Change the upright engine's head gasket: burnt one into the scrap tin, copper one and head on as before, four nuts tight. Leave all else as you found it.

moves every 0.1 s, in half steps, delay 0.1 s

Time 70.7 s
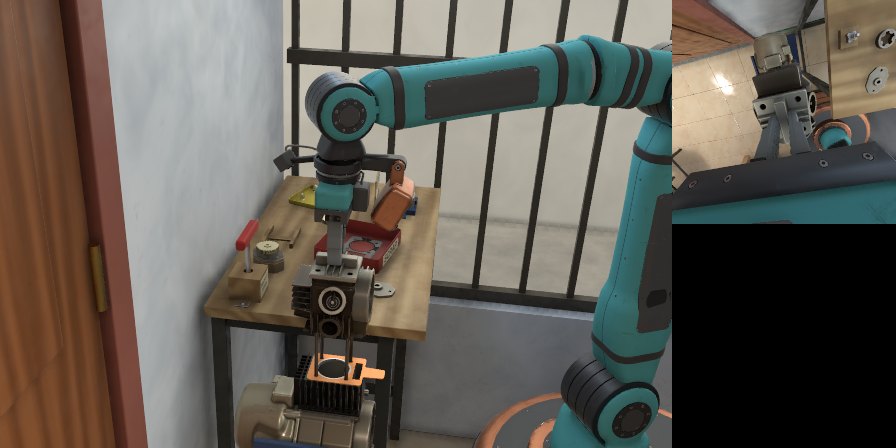C525 R501633497500600500517500599014

R502560502
R502560502
R502556502
R502550502
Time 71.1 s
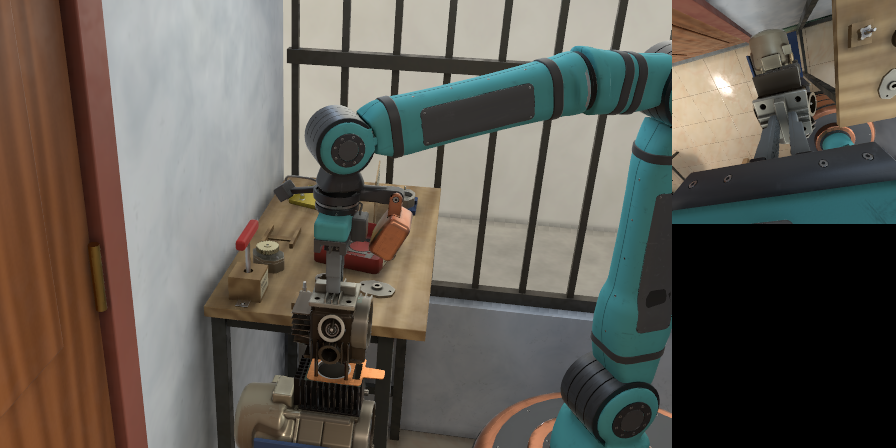C525 R501645497500600500517500599014

R504536501
R502524502
R502514502
R502510502
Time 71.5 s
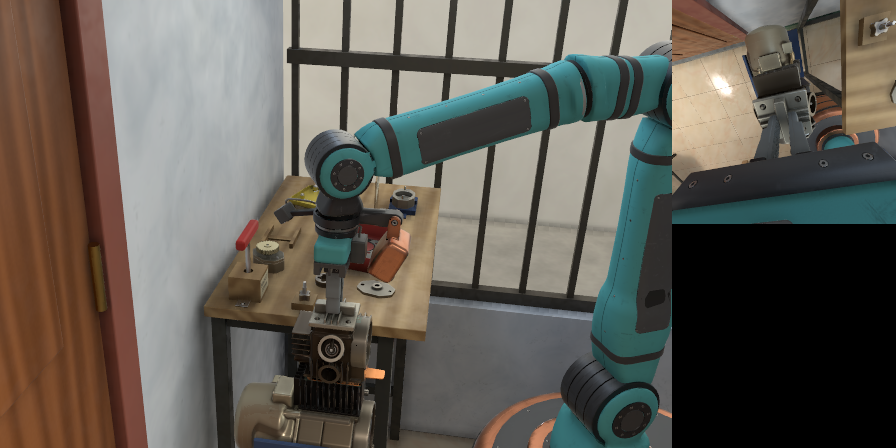C525 R501653497500600500517500599014

R502506502
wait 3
R502498502
R502502502500500500516
R502500502
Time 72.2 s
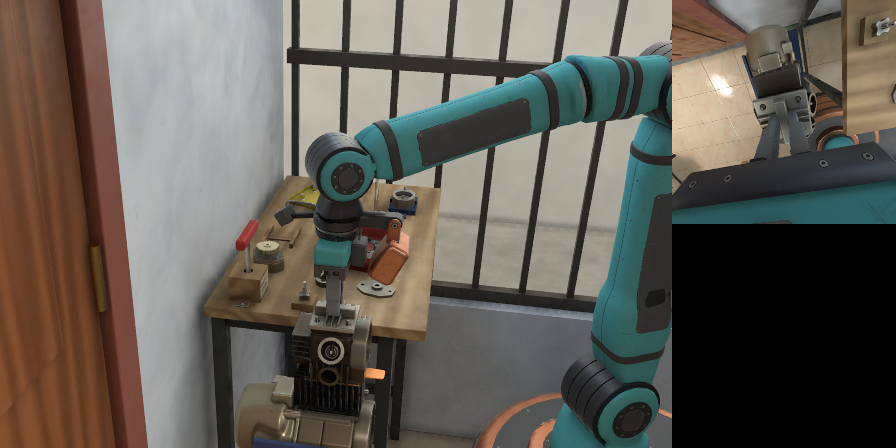C525 R501653497500600500517500599014

hold
hold
R502494502
R501466508
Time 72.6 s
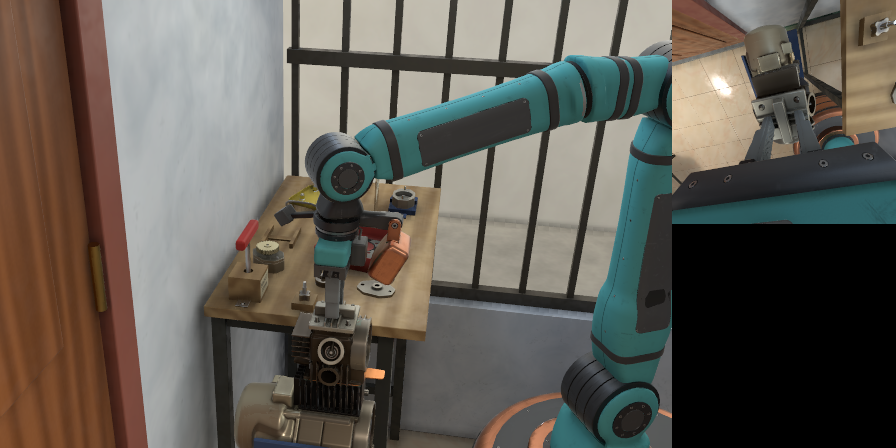C525 R501653497500600500517500599030

R500436522500504500486
R501424563500516500500
R499434606500528500500
R498458643500536500500
